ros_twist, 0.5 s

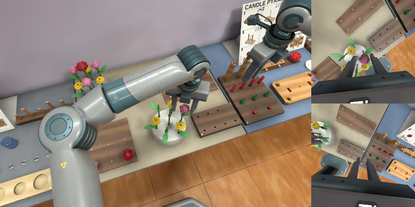R 591 -344 247, 1 0 -100, 31 -95 0, 26. L 575 -88 173, 0 -2 -100, -50 -86 2, 56. Base. Camera 298 90 793, 47 -12 -88, -29 -96 -2

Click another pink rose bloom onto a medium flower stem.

right_twist: {linear: {x: 0.000, y: 0.000, z: 0.000}, angular: {x: 0.00, y: 0.00, z: 0.00}}
right_gripper: {position: 0.026}
left_twist: {linear: {x: -0.009, y: 0.053, z: 0.091}, angular: {x: 0.00, y: 0.00, z: 0.00}}
left_gripper: {position: 0.056}
cmd_vel: {linear: {x: 0.000, y: 0.000}, angular: {z: 0.000}}
